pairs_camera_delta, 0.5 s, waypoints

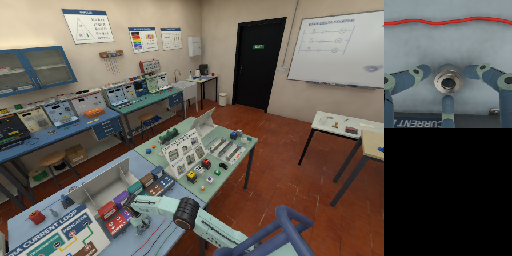R -314 629 954, 6 85 52, -93 24 -28, 51, tips 0 -35 146, 29 16 146, -28 16 146. Base. Camera 1894, -7 -85 -52

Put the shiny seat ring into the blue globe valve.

position x=+0 y=+3 z=+1 grip=-19 thumb thumb_x=+0 thumb_y=+12 thumb_z=+1 index index_x=-9 index_y=-5 index_z=+1 middle middle_x=+8 middle_y=-5 middle_z=+1
